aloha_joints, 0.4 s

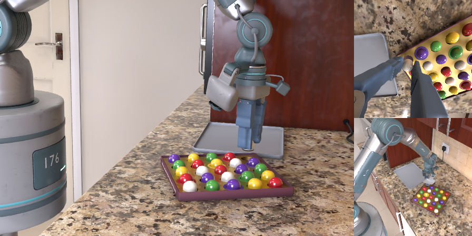R joints -10 42 99 0 39 -152, 590 98 54, -1 0 -100, -32 -95 0, 24. Torso joints 285. Camera 727 -977 361, -26 94 -23, 96 27 2
[-0.173, 0.733, 1.728, 0.005, 0.687, -2.645, 0.27, 0.285]

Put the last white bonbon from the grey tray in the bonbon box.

[-0.175, 0.738, 1.729, -0.002, 0.681, -2.637, 0.27, 0.285]
